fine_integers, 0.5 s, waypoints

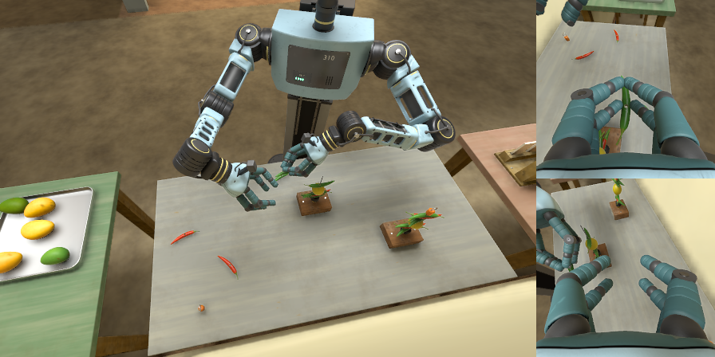R 589 -66 1126, -6 76 -64, 100 8 0, 38, tips 19 -27 131, 19 27 131, -19 27 131, -19 -27 131. L 452 -28 1065, 38 -70 -61, -88 -47 0, 0, tips 18 4 131, 19 -9 131, -19 -12 131, -19 14 131. Base. Camera 889 -2 1719, -51 -11 -86, -21 98 0
58940,-6563,112615,-16189,-17590,-7577,3773,1857,-2686,13133,1857,2707,13139,-1857,2727,13082,-1857,-2673,13087,45227,-2812,106521,21253,-12703,10458,0,1844,421,13101,1857,-865,13086,-1857,-1184,13072,-1857,1380,13079,0,0,0

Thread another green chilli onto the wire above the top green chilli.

58942,-6559,112608,-16207,-17572,-7588,3783,1857,-2693,13130,1857,2715,13133,-1857,2707,13075,-1857,-2683,13081,45909,6510,110057,20289,-13727,9981,0,1844,190,12998,1857,-466,12917,-1857,-807,12926,-1857,908,12904,-1,0,0
